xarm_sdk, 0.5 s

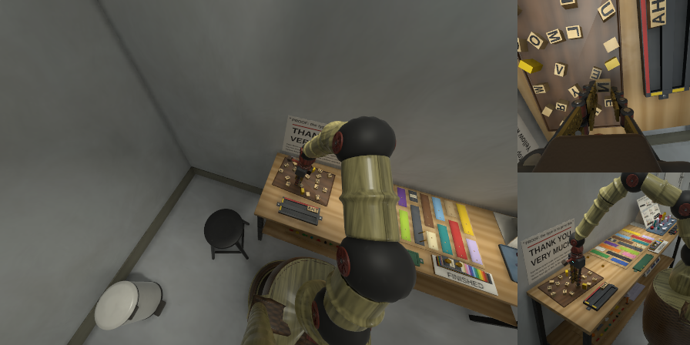R 597 124 81, 3 1 -100, -97 24 -3, 25. Base. Camera 47 212 956, 52 14 -84, 26 -96 0
arm.set_servo_cartesian([596.6, 124.2, 81.3, -178.3, 0.8, -104.1])
arm.set_gripper_position(161)
base.move(0.0, 0.0, 0.0)

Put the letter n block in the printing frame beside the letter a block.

arm.set_servo_cartesian([482.5, 71.8, 78.7, -178.9, 0.6, -94.9])
arm.set_gripper_position(104)
base.move(0.2, 0.1, 0.0)
